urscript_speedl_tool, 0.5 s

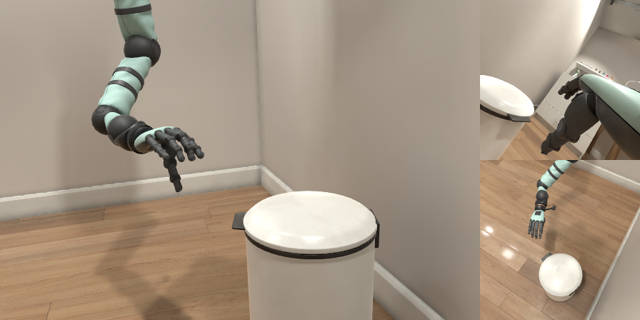R -121 241 803, 48 67 -57, 43 -74 -51, 94, tips 14 -8 124, 26 101 125, 5 101 125, -16 101 122, -38 94 107. Base. Camera 688, -1 27 96, 100 5 0

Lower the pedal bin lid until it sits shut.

speedl(in_tool([-0.001, 0.000, -0.003, 0.00, 0.00, 0.00]), a=5)
rq_move(0)
set_thumb([0.001, -0.003, -0.001])
set_index([0.001, 0.004, -0.002])
set_middle([0.000, 0.002, 0.000])
set_ring([-0.001, 0.002, 0.000])
set_little([-0.001, 0.003, -0.001])
set_base([0.000, 0.000, 0.000])
